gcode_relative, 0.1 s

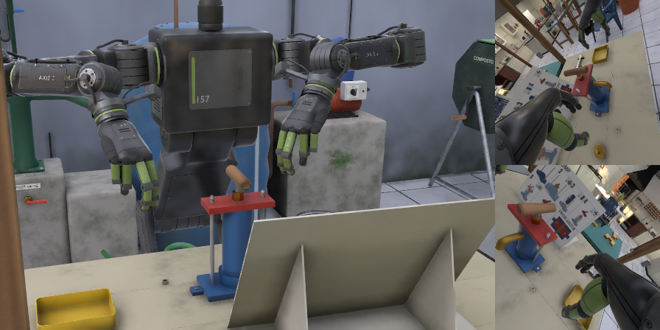R 488 -299 197, 0 -1 -100, 97 26 0, 78, tips 15 1 125, 23 94 125, 6 93 125, -10 40 67, -21 39 60. L 481 25 224, -1 1 -100, -59 81 1, 46, tips 15 -17 124, 23 -78 125, 6 -79 125, -10 -40 65, -21 -39 59. Base. Camera 1591 -519 612, -89 35 -30, 36 93 1

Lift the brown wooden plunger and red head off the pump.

T1 G91 G1 X0.9 Y-1.0 Z4.4 A0.0 B0.0 C0.0 S78.1
T2 G91 G1 X5.3 Y-8.4 Z10.9 A0.0 B0.0 C-3.7 S40.9
T2 M100 (middle) -0.3 2.0 0.1
